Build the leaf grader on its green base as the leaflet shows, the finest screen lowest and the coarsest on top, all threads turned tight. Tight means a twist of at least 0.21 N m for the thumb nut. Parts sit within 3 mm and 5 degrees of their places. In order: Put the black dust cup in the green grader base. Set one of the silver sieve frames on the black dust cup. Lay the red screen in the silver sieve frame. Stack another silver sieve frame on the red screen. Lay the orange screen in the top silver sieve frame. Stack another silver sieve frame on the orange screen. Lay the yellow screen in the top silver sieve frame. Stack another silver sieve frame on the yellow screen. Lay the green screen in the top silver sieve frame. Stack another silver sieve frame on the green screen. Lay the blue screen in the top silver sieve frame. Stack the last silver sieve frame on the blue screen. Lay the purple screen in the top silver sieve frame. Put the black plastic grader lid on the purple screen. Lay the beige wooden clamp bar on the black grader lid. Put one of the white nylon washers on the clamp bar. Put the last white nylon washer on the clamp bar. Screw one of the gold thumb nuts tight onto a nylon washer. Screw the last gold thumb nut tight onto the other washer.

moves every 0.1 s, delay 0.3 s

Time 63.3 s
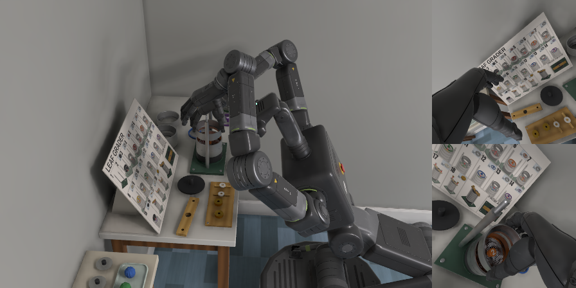C537 R493747613500600500400500508093t516493624i522599626m504601625r487599622l473591609e566700675 L491697553500600500600500492096t515512623i521394624m504394625r487393622l472396602e523696489

R501500500500500499500t500553498i497473502m502479499
R502502501499500497500
R501506501
R501508500
R501510500
R501510499t500540501i498480502m501484500r501496500
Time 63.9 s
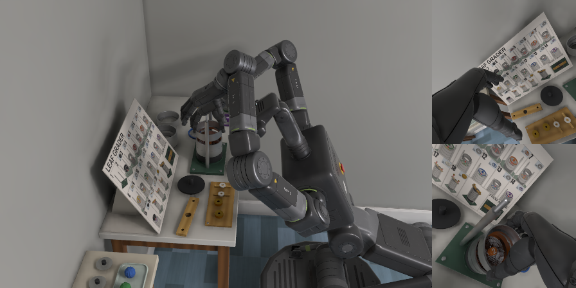C537 R493748614502600499400502508093t515493624i521600626m504601625r487599622l473591608e566701675 L491697553500600500600500492096t515512623i521394624m504394625r487393622l472396602e523696489

R501507499t500513502i499493501m500494500r500499500l500501500
Rt500499500i500501500m500501500r500501500
Rm500501500r500501500
R501499500t500499500i500501500m500502500r500502500l500502499
Rt500499500i500501500m500502500r500503500l500503499
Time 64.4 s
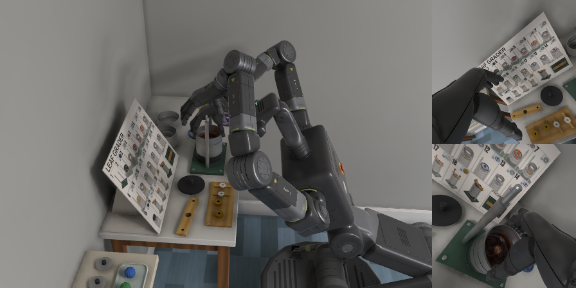C537 R493753614503600499400503508094t516492624i521600625m504602625r487599622l473592608e565701676 L491697553500600500600500492096t515512623i521394624m504394625r487393622l472396602e523696489

Rt500497499i500505499m500506499r500507499l500506497
Rt499491496i500509496m500508497r500510497l499511494
Rt500494496i499508496l499513492
Rt500497498i500504498l499514492
R501497499l499510494
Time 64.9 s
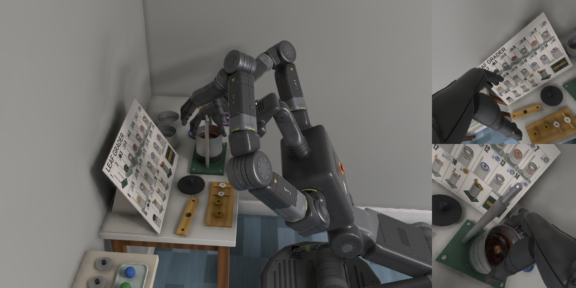C537 R493753614503600499400503508096t516487623i522605624m504607625r487605622l473596607e565702676 L491697553500600500600500492096t515512623i521394624m504394625r487393622l472396602e523696489

R501490499
R501479500l499501499
R500464502r500501500
R499451505t500504502i500496502m501497502r500498501l500494504
R498444511t500509504i499491504m501492503r501492503l500490506e503495495
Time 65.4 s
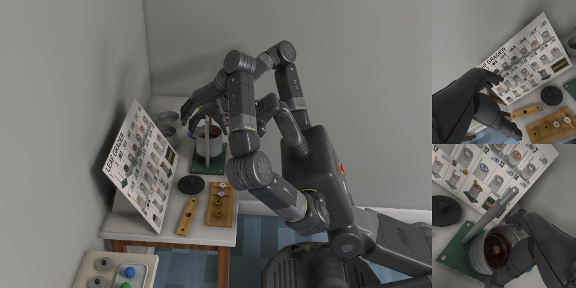C537 R493751614503600499400503508096t515483621i521611622m503612622r487611619l472610599e565701676 L491697553500600500600500492096t515512623i521394624m504394625r487393622l472396602e523696489

R498446517t500511504i499487504m500488503r501488502
R497450526t500511502i500488502m500488501r500489501l501493504
R496455533t500509500i500491500m500489500r500489500
R496467541501500500500t499504500i500490499m500488500r500488500
R497482546t499506500i500489500m500488500r500487500l500495502
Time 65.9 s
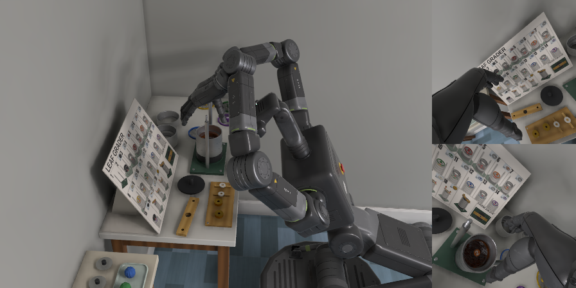C537 R492726620503600499400503508094t516492624i521600626m504602625r488602621l472600605e568699674 L491697553500600500600500492096t515512623i521394624m504394625r487393622l472396602e523696489

R497499551502500500500t500510500i500488500m500488500r500487500l500490503
R498511552503500500500t500512500i500487500m500488500r500488500l500491503
R498521551503500501500t500511500i500488500m500488500r500488500l500491502
R499528548503500501500t500511500i500493500m500489500r500494500l500489501
R499532546503500501500t500511500i500495500m500495500r500495500l500488500
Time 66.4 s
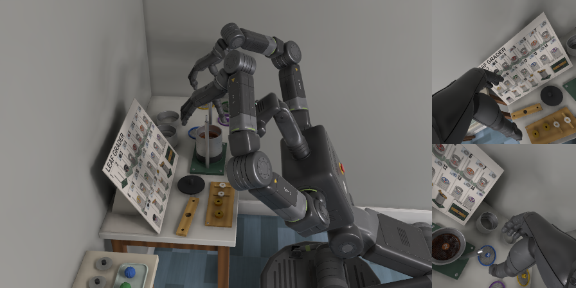C537 R490717642503600500400503508064t515504624i521583625m504584625r488583621l472591608e571703679 L491697553500600500600500492096t515512623i521394624m504394625r487393622l472396602e523696489

R499533544504500500500t500510500i500497500m500496500r500497500l500490500e505534522
R498534544504500500500t501508499i500493499m500497499
R498534544503500500500t500499500i500499500m500499500l500499500
R499533545503500501500t500501500i500499500l500499500
R499532545503500501500t501515497i500494499m500496500
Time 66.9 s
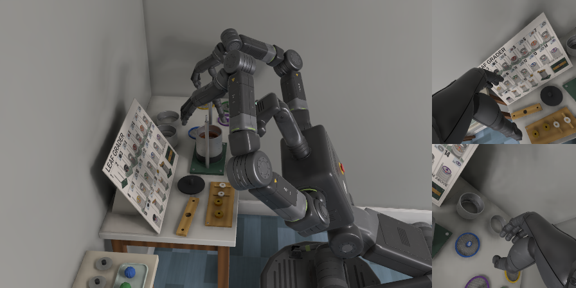C537 R489732667502600505400502508037t515520624i521572625m504572625r488573621l472575609e575718691 L491697553500600500600500492096t515512623i521394624m504394625r487393622l472396602e523696489

R499532545503500501500t500501500i500501500m500500501
R499532545503500500500t500498500m500501500
R498533545503500500500
R498532545m500501500
R499532545
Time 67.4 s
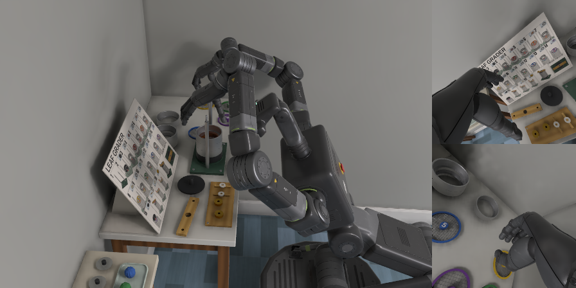C537 R488750691501600510400500508026t516528623i521568625m504570625r488572621l472574609e579736698 L491697553500600500600500492096t515512623i521394624m504394625r487393622l472396602e523696489

R499531542
R499524533
R500515522
R501506510501500501500
R501501502
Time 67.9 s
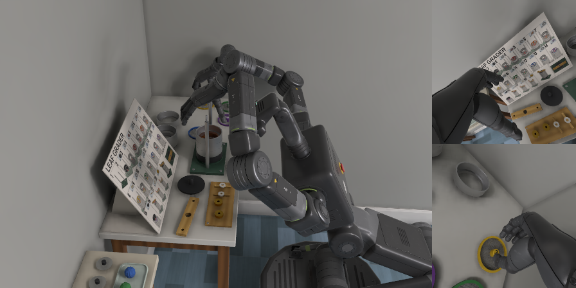C537 R487767714502599511400501508034t515522624i521571625m504571625r488572621l472574609e581748701 L491697553500600500600500492096t515512623i521394624m504394625r487393622l472396602e523696489

hold
hold
hold
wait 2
R501497498
hold
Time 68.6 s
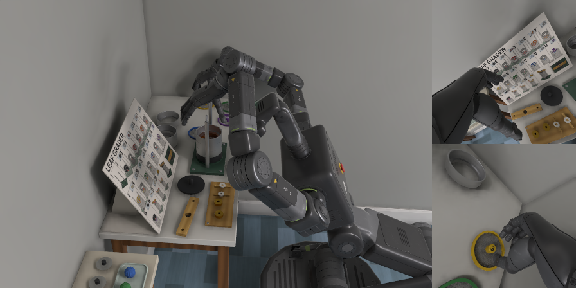C537 R487770718501599512400500508034t515522624i521571625m504571625r488572621l472574609e582751701 L491697553500600500600500492096t515512623i521394624m504394625r487393622l472396602e523696489

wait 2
R501505500
R500512500
R500518499
R501518499t500502500i500498500m500497500r500498500l500498500
R501516499t500507500i500492500m500491500r500492500l500492500
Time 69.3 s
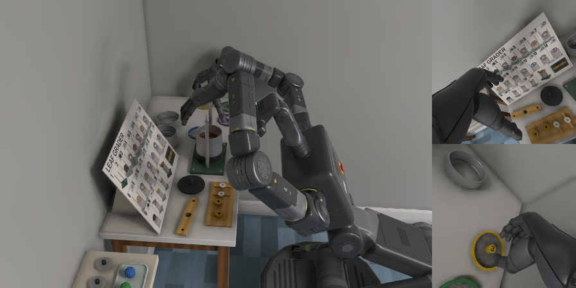C537 R487770718501599512400500508034t515522624i521571625m504571625r488572621l472574609e582751701 L491697553500600500600500492096t515512623i521394624m504394625r487393622l472396602e523696489

R501512499t500511500i500489500m500488500r500489500l500488500
R501507499t500510500i500490500m500494499r500489500
Rt500505500i500495500m500494499r500495500
Rt500498500i501500500m500499500r500495500l500496500
Rt500504499i500498499m500497500r500496500l500496500
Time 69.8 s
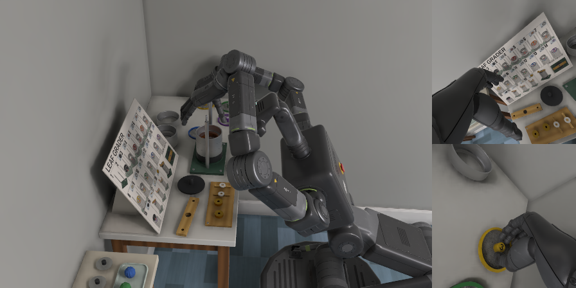C537 R487779718501599512400500508021t515528624i521564625m504564626r488566621l472567610e583756702 L491697553500600500600500492096t515512623i521394624m504394625r487393622l472396602e523696489

Rt501511496i500495498m500497499r500496500
R501494499t502516495i499493498m500496498
R501484498
R500471491t501514496i499491498m500494498r500498500l500498500
R498459479500499500500t500510497i500492497
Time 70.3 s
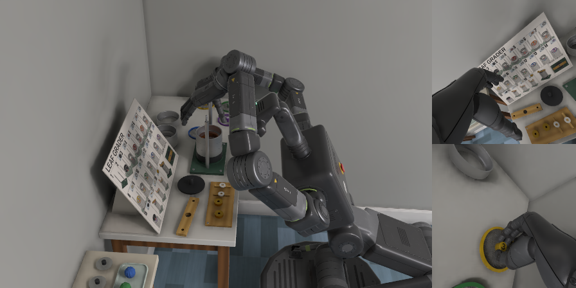C537 R487780718501599512400500508014t515531624i521560625m504560625r488557621l472558610e583757702 L491697553500600500600500492096t515512623i521394624m504394625r487393622l472396602e523696489

R497458465500497500500t500507498i500493498
R495466453500494500500m501495498
R495475446500491500500e491479496
R494479443500488500500i499495498e490481496
R494481443500486500500t500511497i499494498e489477494
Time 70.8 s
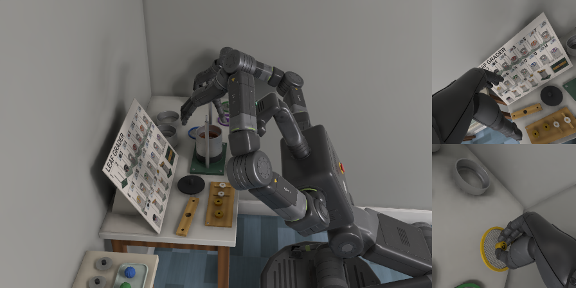C537 R486766710501599512400500506012t516533623i521559625m503560626r488554621l472556610e581748701 L491697553500600500600500492096t515512623i521394624m504394625r487393622l472396602e523696489

R494480442500484500500t500512497i499493498m500495498e489474493
R495480442500484500500t500511497i500494498
R494480442499483500500t500512496i500493497
R495482442499484500500t500514495i499492497m501494497
R494482442499485501500
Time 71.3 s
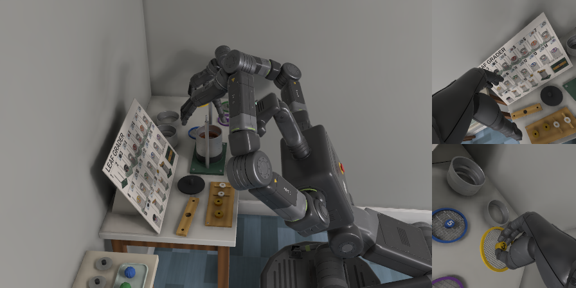C537 R482756683499599513401500485012t516533624i521559625m504560626r488554621l472556609e577736698 L491697553500600500600500492096t515512623i521394624m504394625r487393622l472396602e523696489

R494483442500486501500i499491497m501492497r500499500l500499500
R494483442500488500500
R496484442500491500500
R499484442499494500500
R507485443t499512497i500492498m500493498
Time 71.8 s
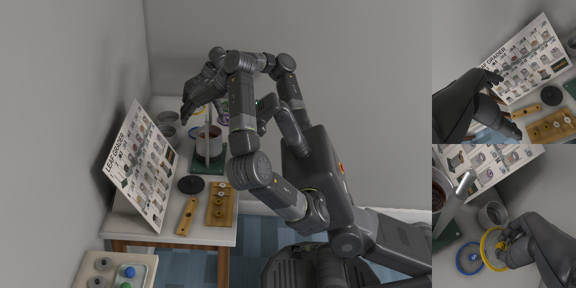C537 R478747653495599512409500459011t516533623i521559625m504560625r488554621l472556610e569722692 L491697553500600500600500492096t515512623i521394624m504394625r487393622l472396602e523696489

R516486446t499510497i500493498
R527492454i499494498m500494497
R536502466e509494497
R536511479t499510497
R528514490t500512497i500494498
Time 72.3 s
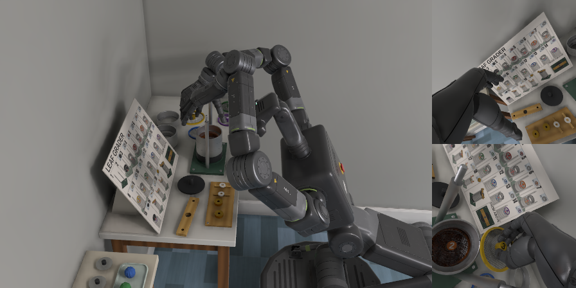C537 R479740625495599511413501451011t515532624i522558625m504560626r488553621l472555609e562708681 L491697553500600500600500492096t515512623i521394624m504394625r487393622l472396602e523696489

R517510496t500514496i500493498m501493498
Rt500512497i500494498m501494498
R503500499t499510497
hold
Ri499495498
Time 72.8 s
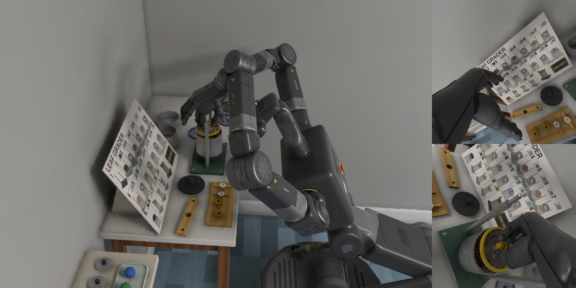C537 R493744615494599511413500451011t515533624i521559625m504560626r488553621l472555609e567707682 L491697553500600500600500492096t515512623i521394624m504394625r487393622l472396602e523696489

Rt500510497
hold
R501501499
R500505500
R500510500
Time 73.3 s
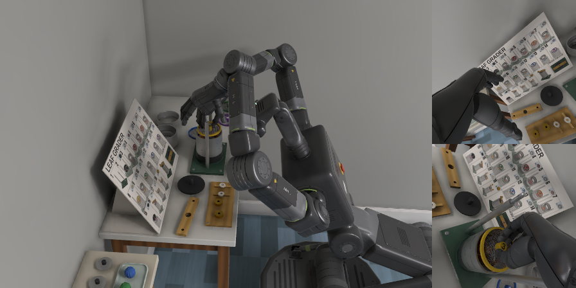C537 R494745614494599510413500451012t515532624i521559625m504560626r488553621l472555609e567707682 L491697553500600500600500492096t515512623i521394624m504394625r487393622l472396602e523696489

R500513500
R501514499
R501513499
R501510499t500505499i500497500m500497499
R501505499t499500500i500499500m500499500
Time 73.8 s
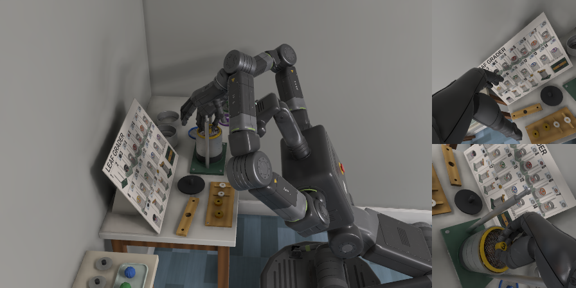C537 R494749615494599510413500451012t515532624i521559625m504560626r488553621l472555609e567708683 L491697553500600500600500492096t515512623i521394624m504394625r487393622l472396602e523696489

Rt500499500i500501500m500501500r500501500l500501500
Rt500499500i500502500m500502500r500502500l500502500
Rt500498500i500503500m500503500r500503500l500503500
Rt500498500i500503500m500503500r500504500l500504500
Rt500495500i500506500m500507499r500510500l500508500
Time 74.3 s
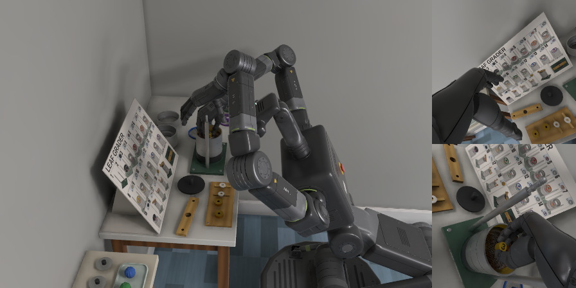C537 R494753615494599510413500451014t515531624i521559625m504560626r488553621l472555609e566710683 L491697553500600500600500492096t515512623i521394624m504394625r487393622l472396602e523696489

Rt500496500m500505499r500510500l499512500
Ri500504500r500510500l500508500
Ri500502500l501506500
R501494500
R501485500
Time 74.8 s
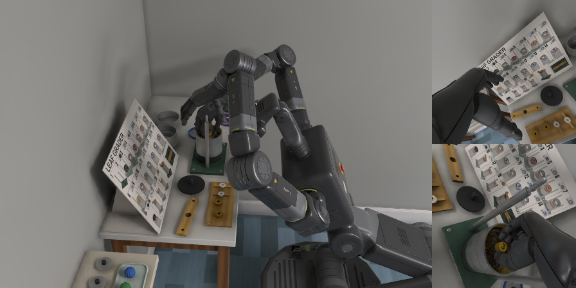C537 R494753615494599510413500451026t515526624i521566625m504568625r488564621l471566610e566710683 L491697553500600500600500492096t515512623i521394624m504394625r487393622l472396602e523696489

R498478500
R492477502
R479482508t500495500i500506500m500505500r500505500l500506500
R464489515499501500500t500489500i500511500m500511500r500511500l500512500
R455499522497502499500t500484500i500516500m500516500r500514500l500516500
